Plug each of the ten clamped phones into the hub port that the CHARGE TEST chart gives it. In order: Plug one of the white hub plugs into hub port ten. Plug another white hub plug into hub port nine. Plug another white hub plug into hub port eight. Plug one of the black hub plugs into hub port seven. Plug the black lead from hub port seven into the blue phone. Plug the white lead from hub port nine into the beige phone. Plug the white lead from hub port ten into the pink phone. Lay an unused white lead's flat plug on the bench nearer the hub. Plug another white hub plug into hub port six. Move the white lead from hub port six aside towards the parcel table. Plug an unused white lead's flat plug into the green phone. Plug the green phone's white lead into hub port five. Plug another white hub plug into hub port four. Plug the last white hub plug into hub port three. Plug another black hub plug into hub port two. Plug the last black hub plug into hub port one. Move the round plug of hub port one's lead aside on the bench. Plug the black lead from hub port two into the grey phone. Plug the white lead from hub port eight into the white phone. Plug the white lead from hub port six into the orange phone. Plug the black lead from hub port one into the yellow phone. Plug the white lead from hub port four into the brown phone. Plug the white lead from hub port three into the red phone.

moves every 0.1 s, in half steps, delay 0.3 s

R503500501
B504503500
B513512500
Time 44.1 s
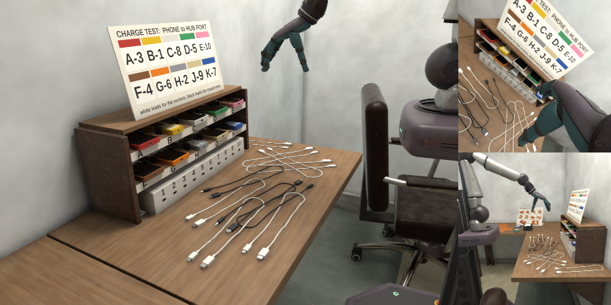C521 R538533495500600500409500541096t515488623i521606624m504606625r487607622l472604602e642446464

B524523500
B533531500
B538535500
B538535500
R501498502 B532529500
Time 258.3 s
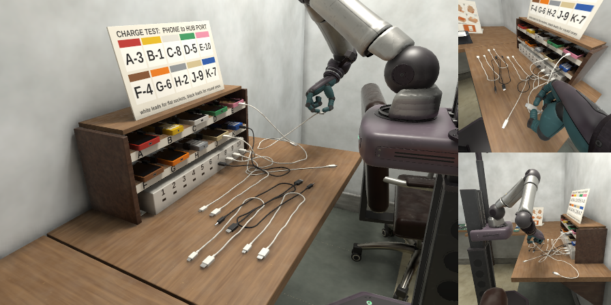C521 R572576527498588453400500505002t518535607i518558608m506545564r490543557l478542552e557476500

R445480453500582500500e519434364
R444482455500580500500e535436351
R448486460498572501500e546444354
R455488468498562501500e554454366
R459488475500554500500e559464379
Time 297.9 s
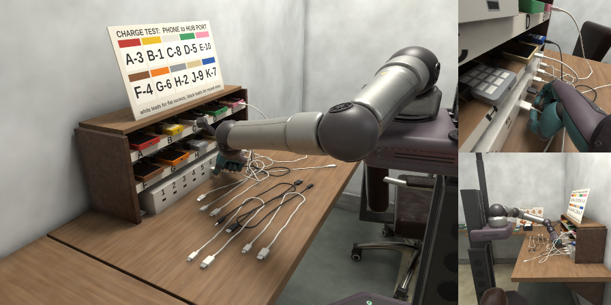C521 R488610496458587525551500586007t518531606i518563608m506544573r490540566l479539559e551544390

R562382450499486498500e581418451
R560384447499484498500e592422452
R562394443499486498500e601434456
R562410443499488498500e602452462
R555430447
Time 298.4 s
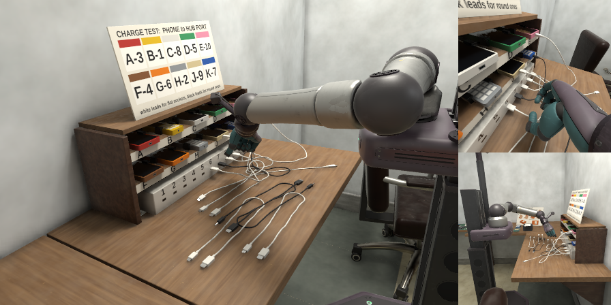C521 R500588486457588520543500590010t518529606i518565608m506544574r490540566l479539559e567527379

R542452461
R524474478
hold
hold
hold
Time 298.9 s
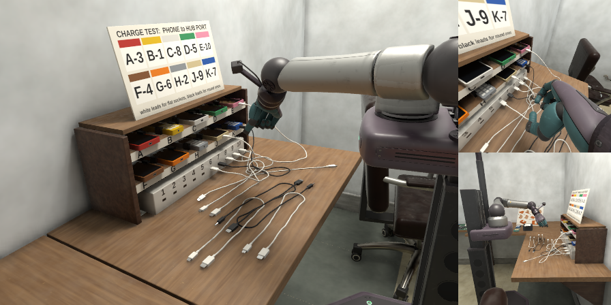C521 R512571475456588517537500593010t518529606i518565608m506544574r490540566l479539559e585519373

hold
hold
R500500504
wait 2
R501500502
hold
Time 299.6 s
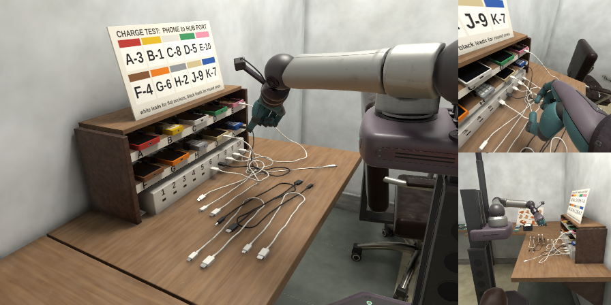C521 R512571475456588517537500593010t518529606i518565608m506544574r490540566l479539559e585519373

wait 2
R503500501499498498500
R505502497498496492500
R509506495495494487500
R511508492494492481500
R515510490491488475500
R516510484488484470500
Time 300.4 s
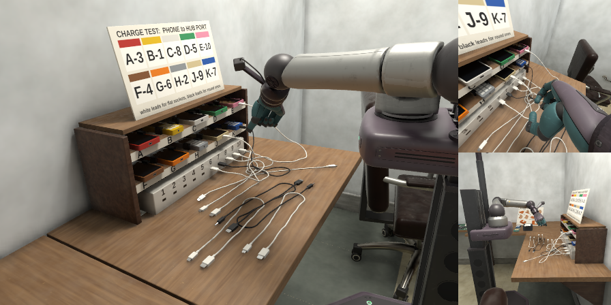C521 R513571474459590515535500594010t518529606i518565608m506544574r490540566l479539559e585518373

R521510480484480463500
R523508476481474458500
R528504476478470455500e485436526
R530500472474466453500
R534494470471460452500
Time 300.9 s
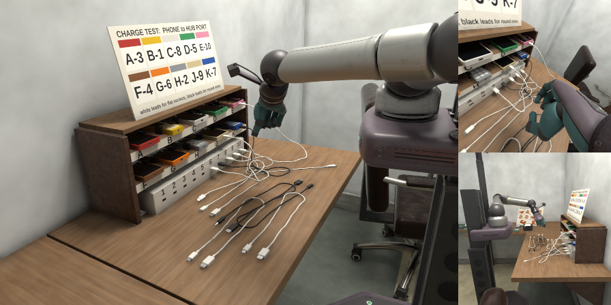C521 R517574470481598503523502597010t518529606i518565608m506544574r490540566l479539559e582508376

R536488469468456449500
R536482469464450451500
R530482472460446456500
R520488473454440466500e483412573
R503504476451438481500e478412585
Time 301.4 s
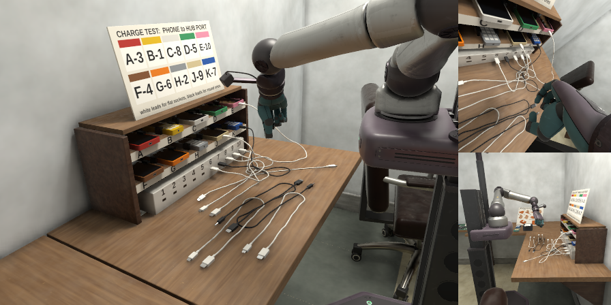C521 R525573463517597483499517599010t518529606i518565608m506544574r490540566l479539559e579490386

R478526476448440505500e474412598
R450546475453452530500e473416608
R431552478463470550500e475430605
R425546488475490559500e480444597
R430536502488506561500e487454589
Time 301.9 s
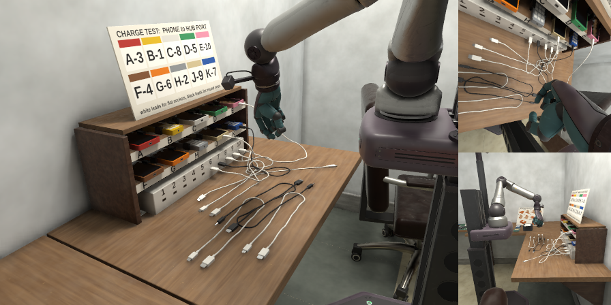C521 R526574456543583466462551577010t518529606i518565608m506544574r490540566l479539559e574470405

R440522519498520558500e494458585
R453510535507528551500e502462583
R471500552515536544500e508464582
R492496564522540536500e514466579
R514492572525544525500e519470576
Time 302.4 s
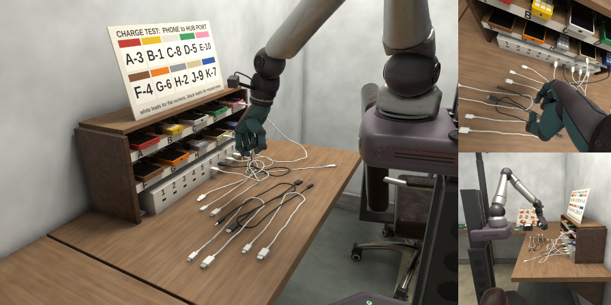C521 R509583455508589455440540569010t518529606i518565608m506544574r490540566l479539559e571460425

R536490574528544514500e521472573
R548488567528542505500e524476569
R551488552528538501500e522480561
R545488532521530497500e515486553
R531490515515522499500e509492545
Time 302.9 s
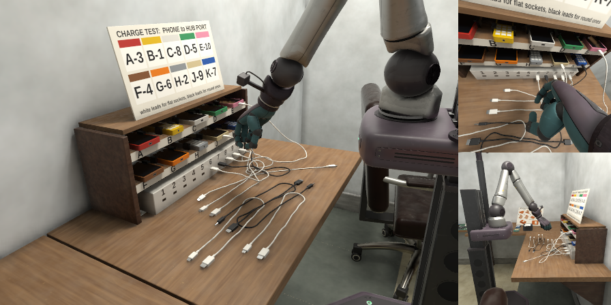C521 R510581471477594476460513591010t518529606i518565608m506544574r490540566l479539559e575453442

R512488500510514501500e504496541
R496490489506508506500e498500538
R484488479502504508500e496500534
R479486475499500510500e495500532
R477484474499500510500e498500530
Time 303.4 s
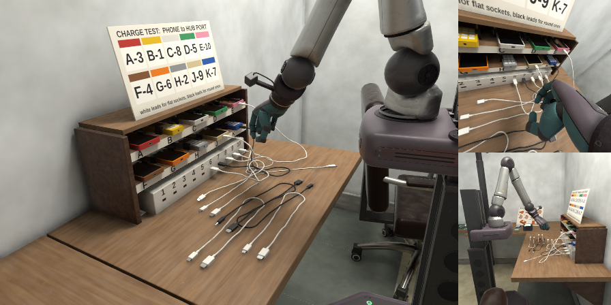C521 R515579475474596491475502597010t518529606i518565608m506544574r490540566l479539559e577451453

R478482476498500513500e499500528
R479482477498500513500e500502525
R481480481498500513500e500500525
R483480482497502511500e501500522
R485482485499502510500e502500520
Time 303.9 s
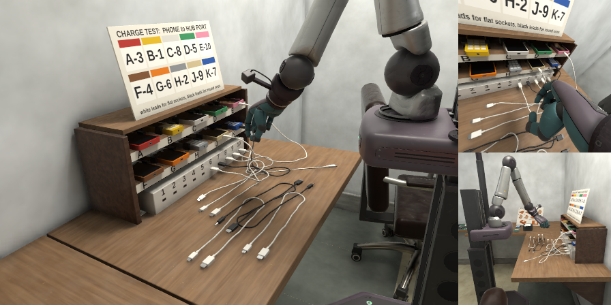C521 R509576469466594491476500597010t518529606i518565608m506544574r490540566l479539559e577451459

R489484488498500508500e501502515
R490486490499500507500e502500512
R493488492498500505500e503500510
R497492495498500505500e501500506
hold
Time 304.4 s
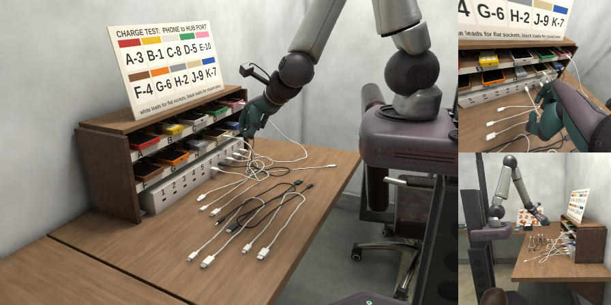C521 R506572466460591490477500597010t518529606i518565608m506544574r490540566l479539559e577451463

hold
R503498501
hold
hold
hold
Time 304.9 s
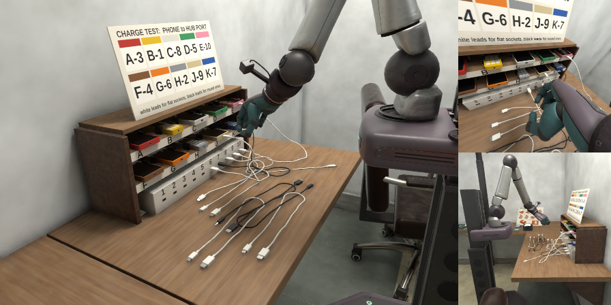C521 R504571464457590490477500597010t518529606i518565608m506544574r490540566l479539559e577451464

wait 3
R487522509500494500500
R469550522501486497500
R451578531501476497500
R443594538501470497500
R444602540501466497500
R449606539501466497500
R456608533502470499500
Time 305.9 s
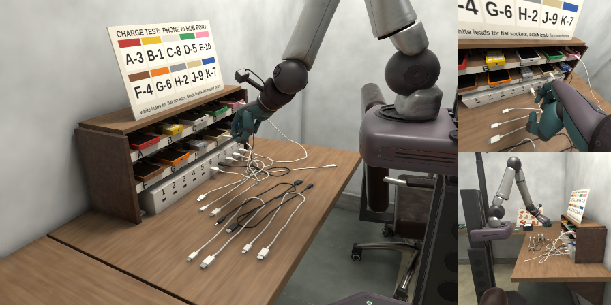C521 R497583469460591485465500594010t518529606i518565608m506544574r490540566l479539559e564458469

R465604528502478499500e424594569
R475590521e438586557
R485572515e454570541
R495544507499498503500e472544520
Re487522509
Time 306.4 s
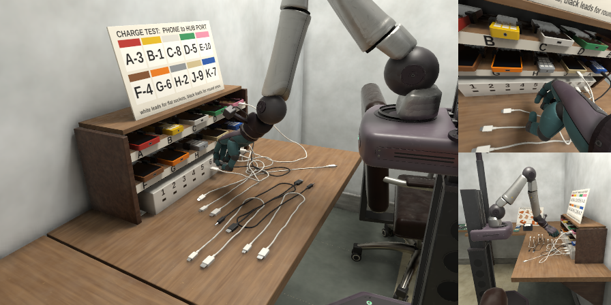C521 R488604475466592479448500585010t518529606i518565608m506544574r490540566l479539559e545477483

hold
hold
hold
R481514490
R466530480
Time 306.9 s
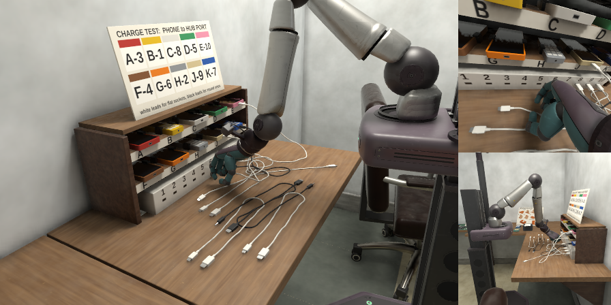C521 R487611476465591478447500584010t518529606i518565608m506544574r490540566l479539559e542483486

R469538481
R485534490
R497524499500500500500
R501514502
R501506502
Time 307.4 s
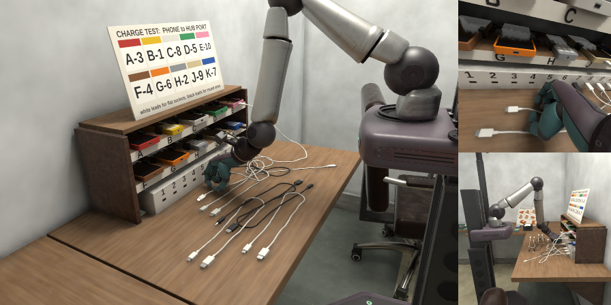C521 R482618473466591478446500584010t518529606i518565608m506544574r490540566l479539559e537488484

hold
Rt500505500i500495500
hold
Ri500495500
Ri500495500
Ri500495500
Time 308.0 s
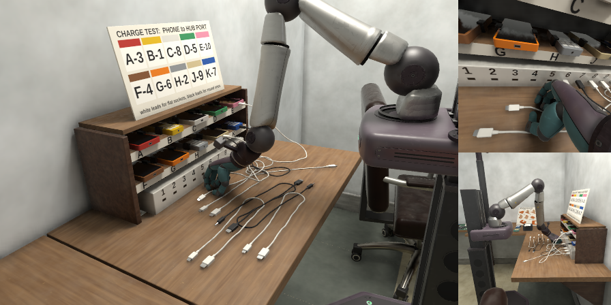C521 R481619473466591478446500584007t518531606i518563608m506544574r490540566l479539559e536490484

Rt499501500i500495500
Rt499503500i500495500
Ri501495500
Rt500503500
Rt500503500i501495499
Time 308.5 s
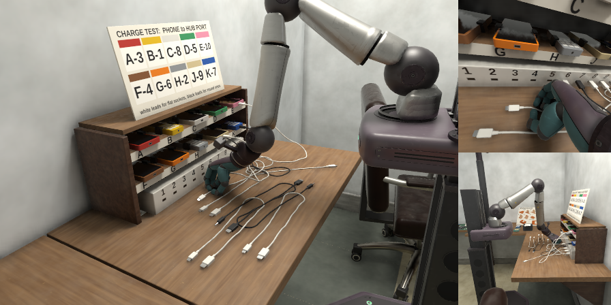C521 R481619474466591478446500584000t518535606i519556608m506544574r490540566l479539559e536490484

Rt500503500
Rt499504500i500495498
Rt499500500i500499500
Rt501508495i502492494m500500499r500500499l500500499
Rt502516490i504485489m500500497r500500497l500500497
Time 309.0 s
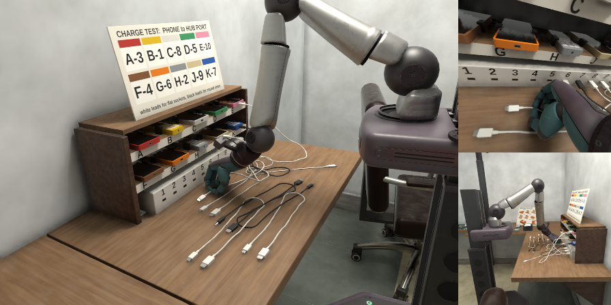C521 R481619473466591478446500584000t518537606i519551608m506544574r490540566l479539559e536490484

Rt503522485i505480484l501500497
Rm500500497r500500497
Rm500500497r500500497l501501498
Rm500500497l500500498
Rm500500497r500500497l500500498
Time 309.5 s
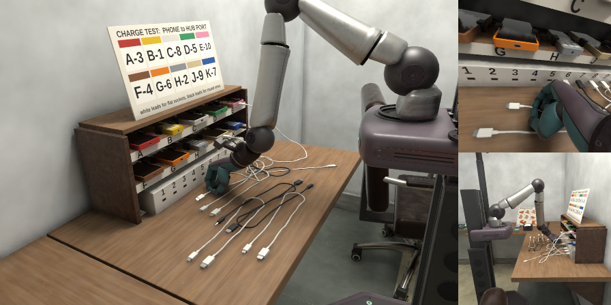C521 R481619473466591478446500584000t518538606i519550607m506544571r490540563l479539556e536490484

Rm500500497r500500497l500500498
Rm500500497l500501498
R501498497t503522486m500500497r500501497l500501498
R490484474m500500497
R477472446m500501498l500501499
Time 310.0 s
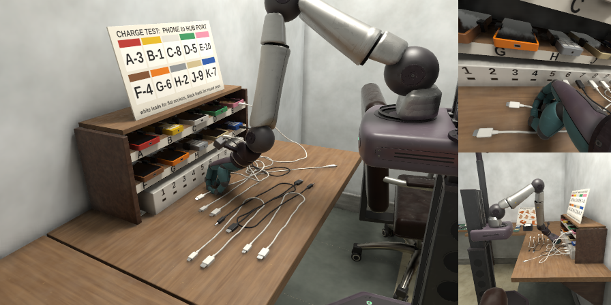C521 R481619473466591478446500584000t518538606i519550607m506544567r490540559l479540554e536490484

R463470420500498500500t502520486i504482485m500501498r499501499l500501499
R454478411500494500500t502516490i504485489m500501498r499501499l500501499
R447488406500492500500t501512493i503489492r499501498l500501498
R444494405500490500500r500501499l500501499
R446498404500490500500t501511494i502490493r500502499
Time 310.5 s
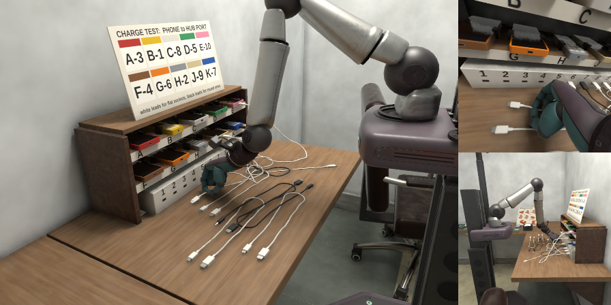C521 R477615464466591478446500584000t518539606i519550607m507545563r490541557l478541551e534488475

R445498407500490500500m500500501e480524451
R445498407500490500500r500501500
R443496408501488502500
R444496405501488502500
R445498407498488501500
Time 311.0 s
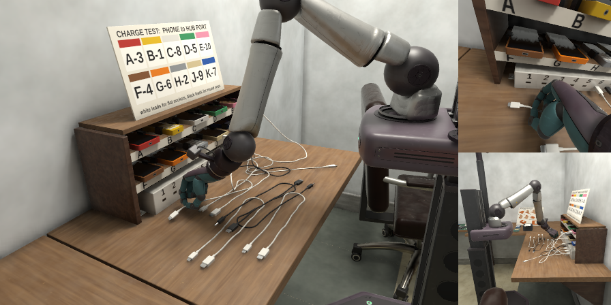C521 R464615443468592476440500580000t518538607i520550608m507545562r490543555l478542550e530492463

R445498407498490501500
R443498408498490501500
R442498406500492500500
R443496408500492500500
R451498418
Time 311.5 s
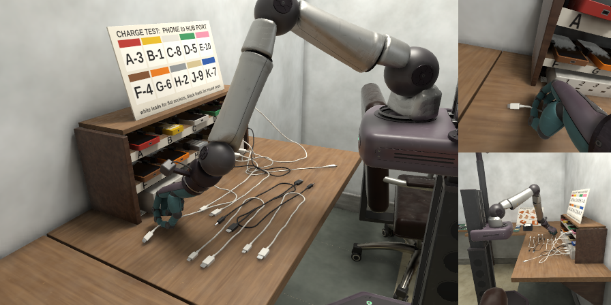C521 R451615422470591473433500574000t518538607i520550608m507545563r490543555l478542550e526499452

R460498431
R476498456
hold
R498496496
R501496502
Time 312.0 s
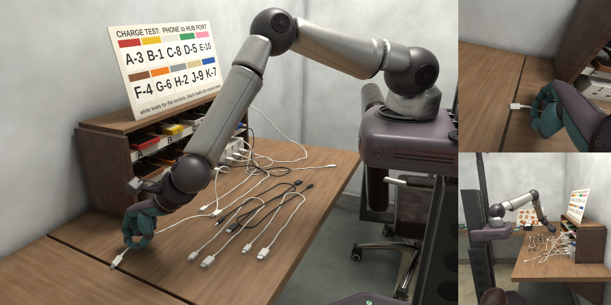C521 R440615404472592472430500572000t518538607i520550608m507545563r490543555l478542550e524509444

hold
hold
hold
R492496493501492502500
R481496483501486502500
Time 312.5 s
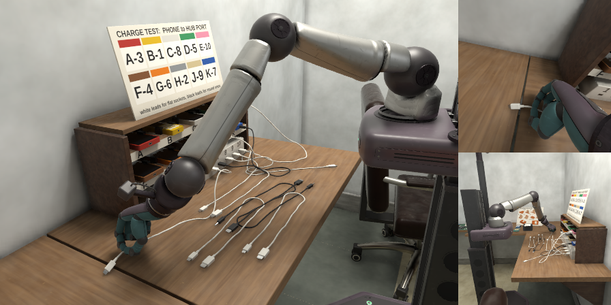C521 R439615402471592472430500572000t518538607i520550608m507545563r490543555l478542550e524509443

R470496473501486502500
R467496468
R467496468
R471496472
R481496483
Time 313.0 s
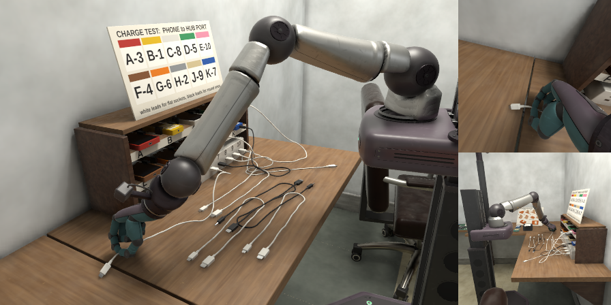C521 R435614399473592470426499567000t518538607i520550608m507545563r490543555l478542550e523513442

hold
hold
hold
hold
hold
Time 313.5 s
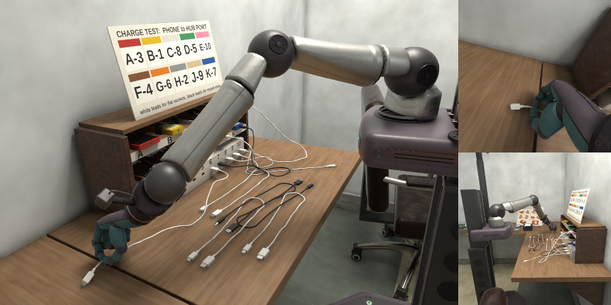C521 R430614394473592470425499566000t518538607i520550608m507545563r490543555l478542550e522517440

hold
R503496501
hold
hold
hold
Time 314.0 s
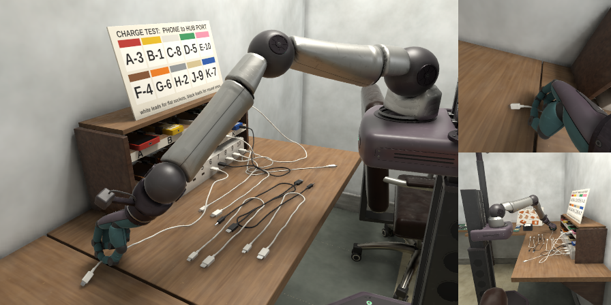C521 R430614394473591470425499566000t518538607i520550608m507545563r490543555l478542550e522517440

hold
R496480502499500498500
R488464502
R474446507
R465444510
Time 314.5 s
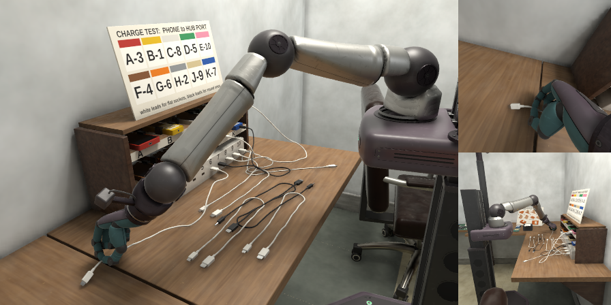C521 R429612394473592470425500566000t518538607i520550608m507545563r490543555l478542550e522517440

R459446513
R458454514
R462466514498500501500
R470478512
R482488510
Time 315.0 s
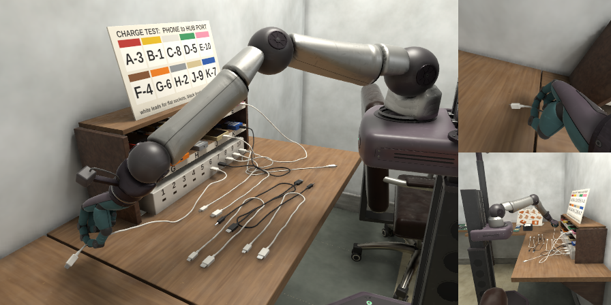C521 R421602396474592470425500566000t518538607i520550608m507545563r490543555l478542550e522516442

R494494506
R501496502
hold
hold
hold
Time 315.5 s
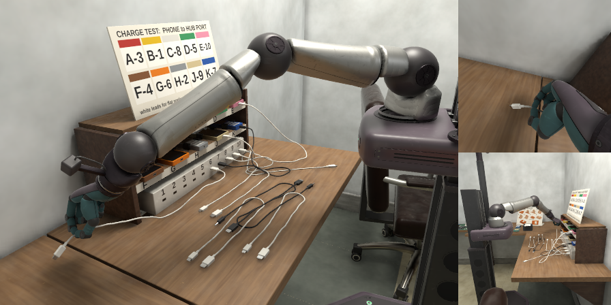C521 R417600398473591469425501566000t518538607i520550608m507545563r490543555l478542550e522519443

hold
hold
hold
R504520500
R507542496501500502500
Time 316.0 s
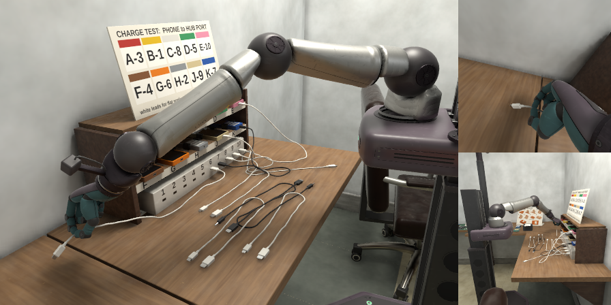C521 R417600398473591469425500566000t518538607i520550608m507545563r490543555l478542550e522519443

R508562493
R507564492
R508562493
R507554496
R505542497
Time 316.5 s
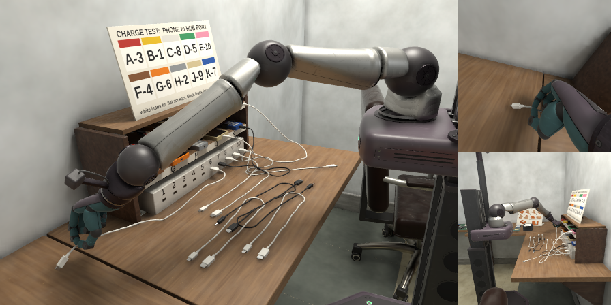C521 R418609396473591470425500566000t518538607i520550608m507545563r490543555l478542550e521525440

R505528497
hold
R503504501
hold
hold
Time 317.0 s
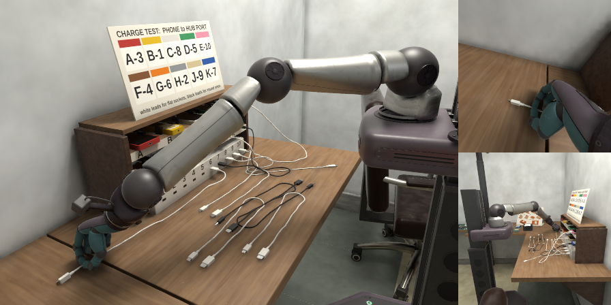C521 R419618395473591470425500566000t518538607i520550608m507545563r490543555l478542550e521531438

hold
R504486498
R503476494
R500470488
R500472484499500498500
